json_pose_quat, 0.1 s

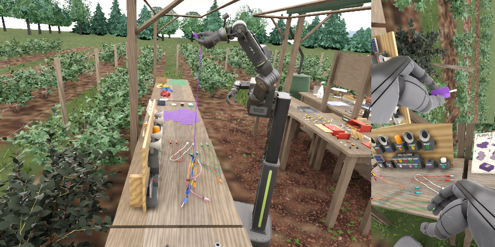R 267 -374 1181, -36 66 -66, 93 33 -17, 21, tips 12 23 105, 18 56 105, 3 57 105, -10 57 102, -23 58 92. L 400 561 1725, 92 -38 12, -33 -56 76, 2, tips 13 -29 104, 14 -48 106, 5 -38 52, -8 -37 47, -18 -35 43. Base. Camera 108 1770 1739, 24 -90 -35, -96 -28 5
{"right": {"position": [0.267, -0.374, 1.181], "rotation": [0.378, -0.553, -0.723, -0.170], "gripper": 0.021, "thumb": [0.012, 0.023, 0.105], "index": [0.018, 0.056, 0.105], "middle": [0.003, 0.057, 0.105], "ring": [-0.010, 0.057, 0.102], "little": [-0.023, 0.058, 0.092]}, "left": {"position": [0.400, 0.561, 1.725], "rotation": [0.440, 0.646, 0.155, 0.604], "gripper": 0.002, "thumb": [0.013, -0.029, 0.104], "index": [0.014, -0.048, 0.106], "middle": [0.005, -0.038, 0.052], "ring": [-0.008, -0.037, 0.047], "little": [-0.018, -0.035, 0.043]}, "base": [0.000, 0.000, 0.000]}

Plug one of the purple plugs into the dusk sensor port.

{"right": {"position": [0.268, -0.375, 1.181], "rotation": [0.378, -0.553, -0.723, -0.171], "thumb": [0.012, 0.022, 0.105]}, "left": {"position": [0.401, 0.556, 1.728], "rotation": [0.440, 0.648, 0.154, 0.602], "gripper": 0.000, "thumb": [0.018, -0.049, 0.096], "index": [0.018, -0.026, 0.095], "ring": [-0.008, -0.036, 0.047]}}
